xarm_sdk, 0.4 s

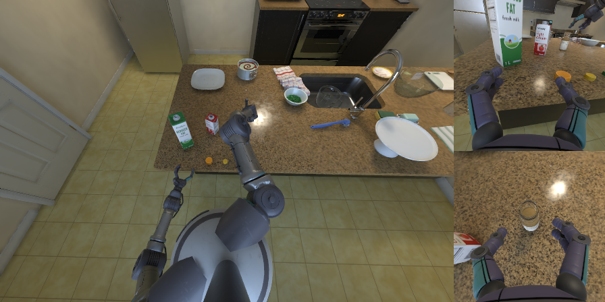R 410 -539 1037, 57 -42 -71, -60 -80 0, 55, tips 0 -34 96, 8 33 97, -8 33 97. L 387 -103 969, 56 -83 -4, -83 -56 0, 65, tips 0 39 96, 8 -38 97, -8 -38 97. Camera 28 -46 1674, 36 -34 -87, -69 -72 0
right.set_servo_cartesian([409.6, -539.1, 1037.2, -179.7, -44.9, -37.1])
right.set_gripper_position(566)
right.move_thumb(0.0, -33.9, 96.2)
right.move_index(7.6, 32.8, 96.8)
right.move_middle(-7.6, 32.8, 96.8)
left.set_servo_cartesian([386.6, -103.1, 969.2, -175.9, -87.9, -60.0])
left.set_gripper_position(664)
left.move_thumb(0.0, 38.6, 96.1)
left.move_index(7.6, -37.7, 96.6)
left.move_middle(-7.6, -37.7, 96.6)

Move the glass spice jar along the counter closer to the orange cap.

right.set_servo_cartesian([424.3, -550.1, 1020.6, -179.8, -44.9, -37.1])
right.set_gripper_position(498)
right.move_thumb(0.0, -28.6, 96.2)
right.move_index(7.6, 28.8, 96.8)
right.move_middle(-7.6, 28.8, 96.8)
left.set_gripper_position(667)
left.move_thumb(0.0, 38.8, 96.0)
left.move_index(7.6, -38.0, 96.6)
left.move_middle(-7.6, -38.0, 96.6)
